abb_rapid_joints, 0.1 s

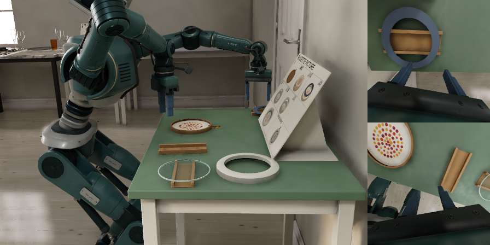R joints -37 135 48 138 -65 67 39, 291 -178 114, 0 -1 -100, 57 -82 1, 46. L joints 102 16 -125 41 -58 79 96, 635 224 58, 0 0 -100, -98 20 0, 76. Torso joints 246. Base. Camera 474 -1455 468, -9 95 -29, 100 9 -4
T_ROB_R: MoveAbsJ [-36.6,135.0,47.9,138.3,-64.5,66.5,39.3], vmax, fine, tool0;
T_ROB_R: g_MoveTo 45.9;
T_ROB_L: MoveAbsJ [101.8,16.1,-124.9,40.8,-58.3,79.4,96.5], vmax, fine, tool0;
T_ROB_L: g_MoveTo 75.7;
Set_torso [245.5];
Set_base [0.0,0.0,0.0];

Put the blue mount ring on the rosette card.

T_ROB_R: MoveAbsJ [-36.6,135.1,48.0,138.3,-64.4,66.5,39.4], vmax, fine, tool0;
T_ROB_L: MoveAbsJ [101.9,16.2,-125.0,41.0,-58.3,79.3,96.6], vmax, fine, tool0;
Set_base [25.2,-27.8,0.0];
